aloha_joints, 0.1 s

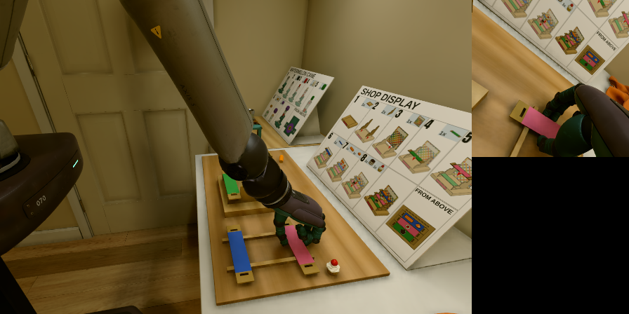R joints 20 50 16 108 18 -15 -32, 573 -34 25, 0 0 -100, 100 -2 0, 28, tips 15 25 125, 24 68 126, 7 68 126, -10 41 66, -22 39 59. Torso joints 669. Base. Camera 388 -365 392, 17 88 -45, 98 -19 0
[0.353, 0.878, 0.281, 1.886, 0.313, -0.255, -0.555, 0.29, 0.015, 0.025, 0.125, 0.024, 0.068, 0.126, 0.007, 0.068, 0.126, -0.010, 0.041, 0.066, -0.022, 0.039, 0.059, 0.669, 0.000, 0.000, 0.000]

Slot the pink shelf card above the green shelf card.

[0.353, 0.878, 0.281, 1.886, 0.313, -0.255, -0.555, 0.25, 0.015, 0.027, 0.124, 0.024, 0.065, 0.125, 0.007, 0.067, 0.125, -0.010, 0.041, 0.066, -0.021, 0.039, 0.059, 0.669, 0.000, 0.000, 0.000]
